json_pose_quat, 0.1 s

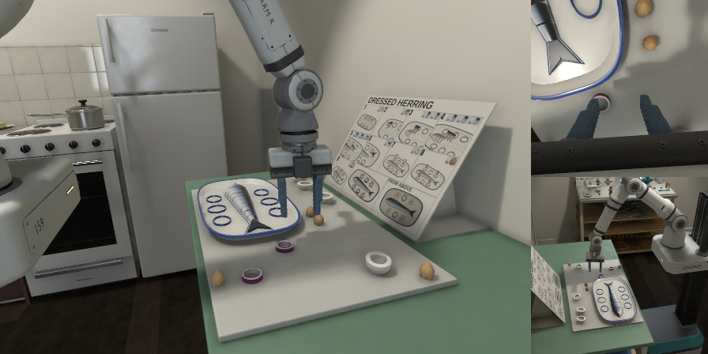R 577 34 82, 1 1 -100, 97 -23 1, 53. Camera 350 -506 327, 27 92 -29, 95 -29 -4
{"arm": {"position": [0.577, 0.034, 0.082], "rotation": [0.001, 0.785, 0.620, 0.007], "gripper": 0.053}}

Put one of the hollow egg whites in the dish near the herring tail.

{"arm": {"position": [0.610, -0.021, 0.081], "rotation": [0.003, 0.814, 0.581, 0.007]}}
